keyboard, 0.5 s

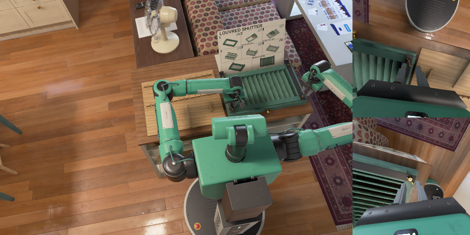R 620 1393 857, -3 100 -2, 57 0 -82, 27. L 189 1386 789, 0 100 1, -98 0 -22, 27. Base. Camera 1504, -9 88 46, 100 10 0

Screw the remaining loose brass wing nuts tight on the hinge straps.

R> d55 r69 s34 L> a81 r54 s47
